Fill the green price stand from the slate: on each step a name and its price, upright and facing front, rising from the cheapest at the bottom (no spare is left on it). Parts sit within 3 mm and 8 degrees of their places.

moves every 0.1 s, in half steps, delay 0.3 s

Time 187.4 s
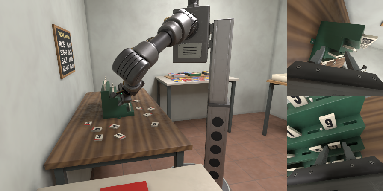C516 R451583586430571487482500598045e518494645 L458577509452554569479416550062e490518399

R518490505 L485494490496500503500
R535482511e533510535 L468486479495498506500
R545474521496504500500e548510550 L457482471491498509500
R544472554485518499500 L451482468488498510500
R529474583473532500503 L458484472488498510500
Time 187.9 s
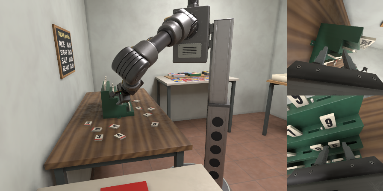C516 R454581587430571487482500598045e520494648 L455576507450554568480417552047e489516398

R515482596466540500500 L470488480492498507500
R504486592463540501500 L481492488
R498490578468534501500 L489498494497500501500
R496494559478524500500e535494523
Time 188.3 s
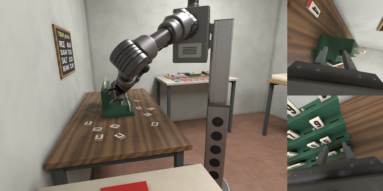C516 R461576601428569490501516599048e535495661 L446573501446556563485420558047e489511396

R496496538487514500500
R495498522493508501500 L501500498
R499500511
hold
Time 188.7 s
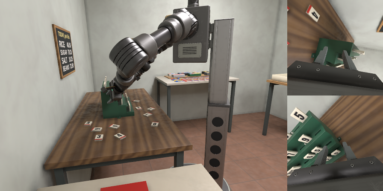C516 R460574614426567491519533593048e544494667 L445573500446556562485421559047e489510396

hold
hold
B499500500
B491500500
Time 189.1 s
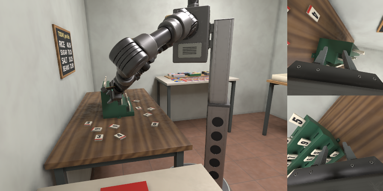C516 R460574616426567491520534592048e545494668 L445573500446556562485421559047e489510396

B477500500
B461500500
B450500500
B445500500
B446500499
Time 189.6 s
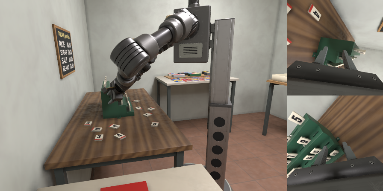C516 R464575614427567491520534592048e553494665 L449574499446557562484421559047e497510393

B454500499
B467500500
B483500500
B491500505
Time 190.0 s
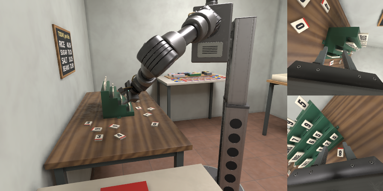C516 R488574606426566492520534592048e574494658 L473572490445556562485420559047e517510386

B485500518
R496502500 B470499535
L508494493 B456498550
R515486490 B446497560
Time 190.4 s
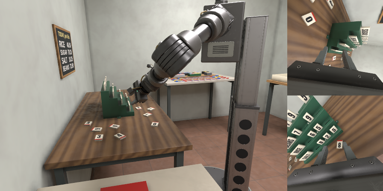C516 R494575603426567491520534592048e578495655 L479573487445556562484421559047e526510382

R516488490 L519492490501498503500 B441497564
B439496566
B440496565
B446497559
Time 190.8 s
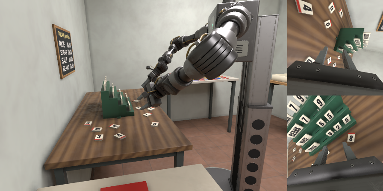C516 R499574577428567480505534594048e574494640 L503573460437556553476421556047e569510363

B456498546
B469499533
R498502504 L496502503 B484499518
B497500508
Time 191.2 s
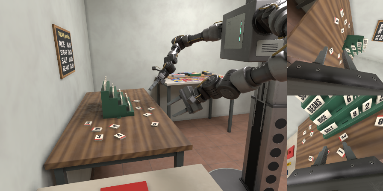C516 R511574548433567467488534593048e574495625 L536573435427556540466420550047e617510351

R489510508 L487506507 B507500513
L492504503 B514500526
R500500496 B520500541
R503496490 L505500491 B525501553
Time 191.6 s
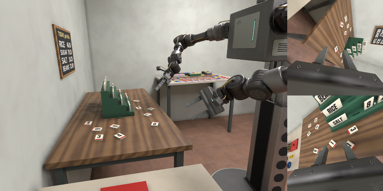C516 R515574541435567464483534593048e572495621 L546572429425556536464420548047e626511349

B530501563
B534502570
R496504500 B537502575
B539503580
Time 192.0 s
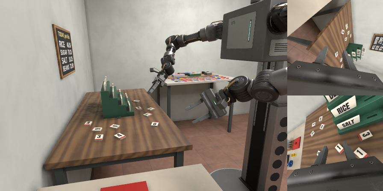C516 R503574521440567456472534590048e546495605 L547572413422556526458421543047e638510343

R502500496 L502500496 B539503580
B538503578
B536502573
B533502565
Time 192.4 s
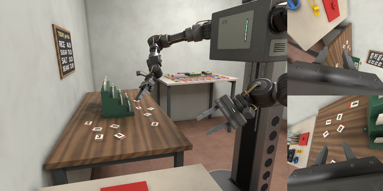C516 R486575482451567444453534581048e509495572 L553573387418556509449421533047e658510338

R500498504 L500498504 B529502558
B523501548
B517501535
R503498504 L501498503 B512501522
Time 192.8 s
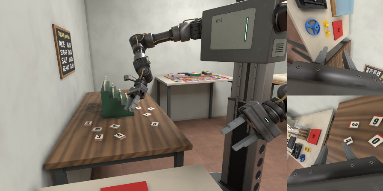C516 R479575442464567435437534570048e484495538 L564573363418556492443421522047e676510338

R502498505 B505500509
R498500508 L497498505
R499498506
L501498503
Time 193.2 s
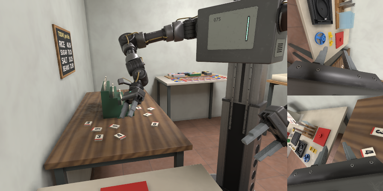C516 R479574424470567432431534564048e476495524 L571573353419556484442420516047e683510338

hold
hold
hold
hold
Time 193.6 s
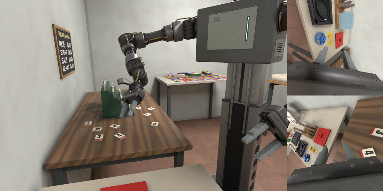C516 R479574426470567432431534564048e477495525 L571573354419556484442421517047e682511338

hold
R497502510501502498500
R492504516504506497500
R487508529506512492500
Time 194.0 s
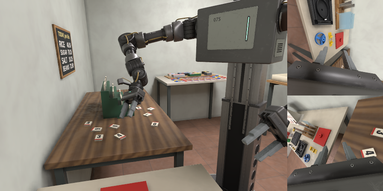C516 R478574425470567432431534564048e477495525 L571573354419556484442421517047e682511338

R481512540511520488500
R477518553516530482500
R473520560520540479500
R468522569523548478500e496472478
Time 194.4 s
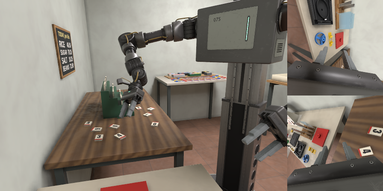C516 R477576430468570436436534569048e477493527 L571573354419556484442421516047e682511338

R467526575526554480500
R464530583528562481500
R464534587529566484500
R462540591529570488500
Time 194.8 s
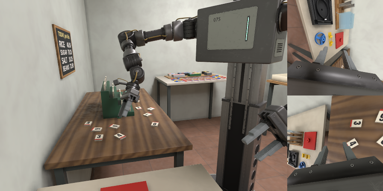C516 R471580443464583457464531588048e476489524 L571573354419556484442421517047e682511338

R463546593531570492500
R466550586529564497500e507524447
R474552572522552500500e509530457
R481550553515534501500
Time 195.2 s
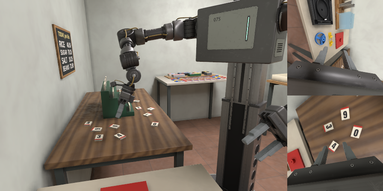C516 R464588460461592491511514598048e476490515 L571573354419556484442421517047e682511338

R487546534509518500500
R493536517
R496524507
R499510502
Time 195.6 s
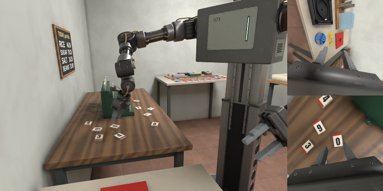C516 R458598474463592516542501591048e478496509 L571573354419556484442421516047e682511338

hold
hold
R500500500
hold
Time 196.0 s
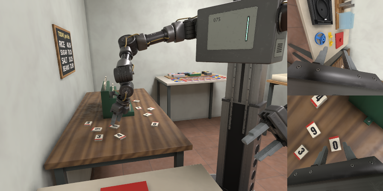C516 R458602475464591518543500590048e478499509 L571573354419556484442421517047e682511338

R500508500
R500520500500502500500
R500526500
R500524500
R501516498499500502479
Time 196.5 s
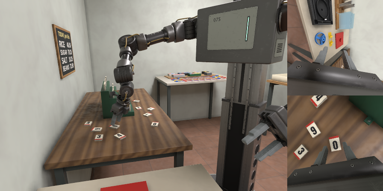C516 R458603475464591518543500590048e479500508 L571573354419556484442421517047e682511338

R502508501
R500502500500500500500
R500500500
hold
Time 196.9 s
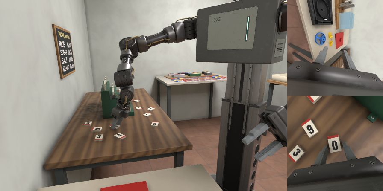C516 R458607475463591518544500590048e480503508 L571573354419556484442421517047e682511338

hold
R500494500
R500484500
R499466502
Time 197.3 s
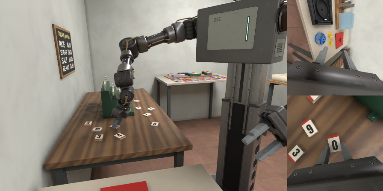C516 R458608475463591518544500590035e480503507 L571573354419556484442421517047e682511338

R501446503
R503424508496506500500e485444524
R501400516492512498500e483430541
R499386531488522498500e484408552
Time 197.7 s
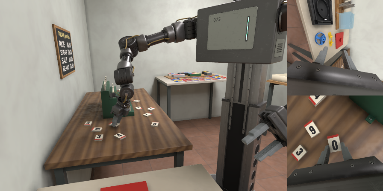C516 R458601475463591518544500590035e478499509 L571573354419556484442421517047e682511338

R498380546483532498500e487398572
R498382564476542499500e496402597
R499392579472552497500e508426626
R498410589470558498500e522452644
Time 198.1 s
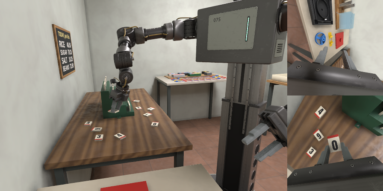C516 R458579481466593514556508582035e475481520 L571573354419556484442421516047e682511338

R495422597466562500500e536472656
R493438605465566502500e550490659
R494452607464566504500
R491466613466564505500
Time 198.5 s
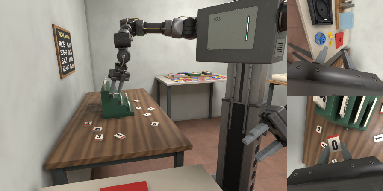C516 R457560498471595506583522551035e479470549 L571573354419556484442420517047e682511338

R490474614465564507500
R489484616467562507500
R487492620468560510500
R486500621468560513500
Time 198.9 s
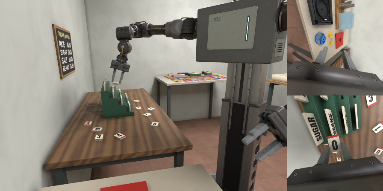C516 R455551521468595496595532501035e495474580 L571573354419556484442420517047e682511338

R487506624468558515500
R489514630467556516500e635566579
R490520630466554518500
R491526629467552519500
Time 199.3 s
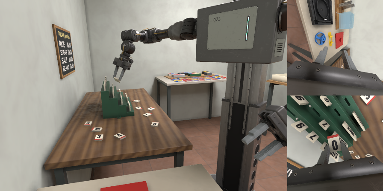C516 R453551546457590490583534455035e518484601 L571573354419556484442421517047e682511338

R490532630468550522500e625570529
R491542624470544523500e615580513
R492552618470540523500e600584498
R492560606473536522500e579580487
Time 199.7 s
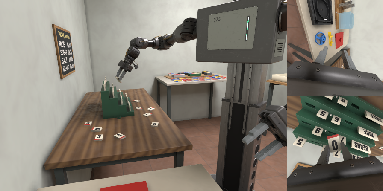C516 R451556573442580488555528421035e545498611 L571573354419556484442421517047e682511338

R490564585478528520500e552576478
R487562559484520517500
R481554535490512511500
R482542518495508506500
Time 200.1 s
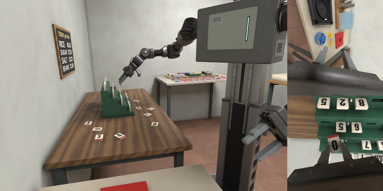C516 R449568595428569490529517406035e561514609 L571573354419556484442420517047e682511338

R486526506
R493514501
hold
hold
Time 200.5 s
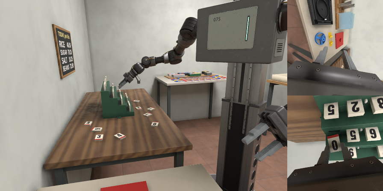C516 R446577600424564492522514403035e561522606 L570573354419556484442421517047e682511338

hold
R500502500
R500506500
R500510500499500502500
R499510497
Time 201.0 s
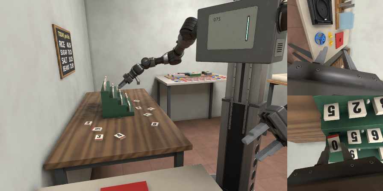C516 R446578600424564492522514403035e560522606 L571573354419556484442421517047e682511338

R497508496
R496506495499500502500
R498506495497500505500
R502504496495500509500
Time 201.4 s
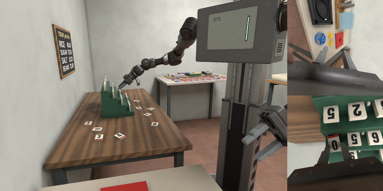C516 R446580599423563492522514403035e560523605 L571573354419556484442421517047e682511338

R505504498494500515500
R506504501493502517500
R506504501491502518500
R505504503488500514500
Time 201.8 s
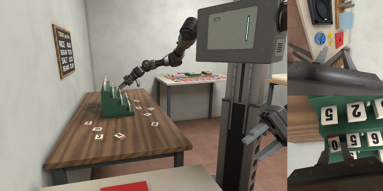C516 R446581599419558490521512403035e563527603 L571573354419556484442420517047e682511338

R504504505488500514500
R504504505486500513500
R505506503486502513500
R503506504488500510500
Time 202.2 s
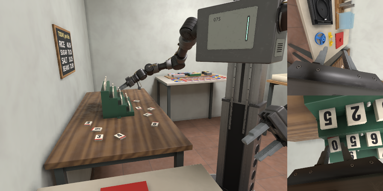C516 R447582599413548487519507402035e567532600 L571573354419556484442421517047e682511338

R503504504492500507510
hold
hold
hold
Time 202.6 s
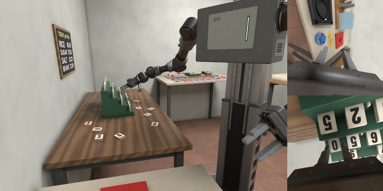C516 R447583600410541483519500402035e569535597 L571573354419556484442421517047e682511338

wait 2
R508496502
R516490504
R531480505e532478517
R539468503500498500500e541458530
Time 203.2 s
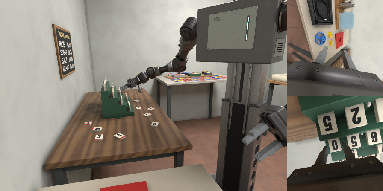C516 R448583600410540483518500402045e569535597 L571573354419556484442421517047e682511338

R539444486502490496500e538438540
R527420465505482491503e521418547
R510408438507476486500e494402551
R497412415511470483500
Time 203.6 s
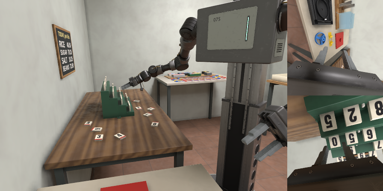C516 R454578601410541482519500402045e576528603 L571573354419556484442421517047e682511338

R489424395513468480500
R490440386513470475500
R494454377517470473500
R500468374517472473500
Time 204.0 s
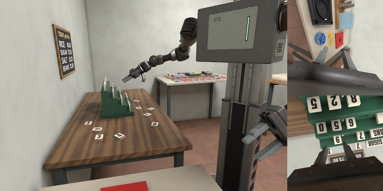C516 R456560587419551470537503407048e572508612 L571573354419556484442420517047e682511338

R508484373519474472500e390442494
R514496374520474470500
R521506378522476471500
R526516381521478473500
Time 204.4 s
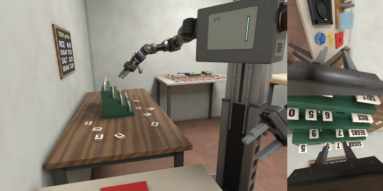C516 R455551562438568462555505417048e552493614 L571573354419556484442421517047e682511338

R532524386523480474500
R538528393524480476500
R544532399524482476500
R547536405523482478500
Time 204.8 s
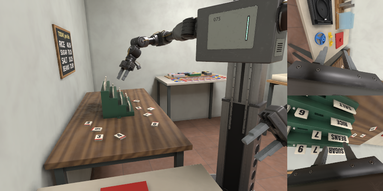C516 R460553537459584466569504428048e524483605 L571573354419556484442421517047e682510338

R552542410525482479500
R553544415524482481500
R558546420523484483500e405492371
R562548424524484483500
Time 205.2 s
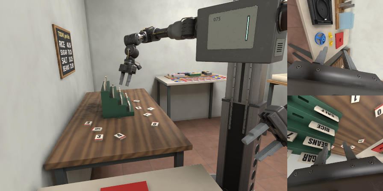C516 R469560517477595477578504438048e500479586 L571573354419556484442421517047e682510338

R565550428524482485500
R570554431524480485500
R572558436521480486500
R575560438523480487500
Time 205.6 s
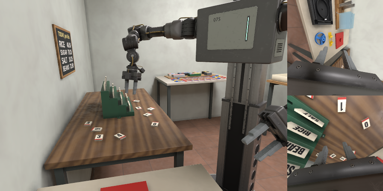C516 R481570500491599492586504448048e482478558 L571573354419556484442421517047e682511338

R578564441522480489500e485544352
R576566445519480490500e499550360
R566566456515482492500e510550381
R556562466513486493500
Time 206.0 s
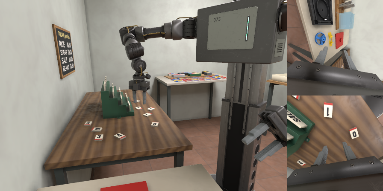C516 R496583487501600508592502462048e476486527 L571573354419556484442421517047e682511338

R542556477507490495500
R528548485504492497500
R514534494
R506522497500498500500
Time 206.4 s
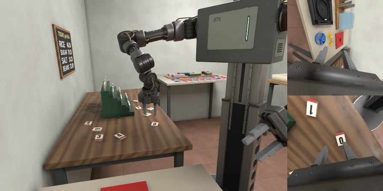C516 R509596478505598519596501473048e478497506 L571573353419556484442421516047e682511338

hold
R500502500
hold
hold
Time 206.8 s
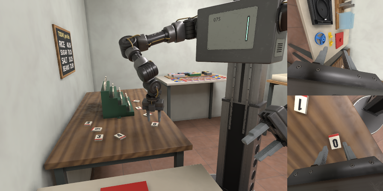C516 R512603477505598520597500476048e480501503 L571573354419556484442421517047e682511338

R499514502
R499526502
R502528501501500498500
R500522500500500500479
R500512500500500500500
